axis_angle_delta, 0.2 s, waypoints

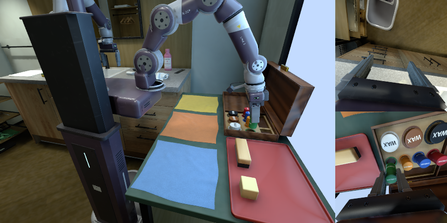R 133 -625 92, 1 -18 -98, 100 9 0, 30. L 307 215 255, -1 1 -100, -10 100 1, 94. Base. Camera -540 -509 431, 82 34 -45, 36 -93 -4

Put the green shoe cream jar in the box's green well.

right position: 0.4 0.2 -1.6; rotation: 0.51 -0.84 0.19 0.3; gripper: 2.6
left position: 0.0 -0.1 0.0; rotation: -0.17 -0.97 -0.17 0.1
base: 0.0 0.0 0.0
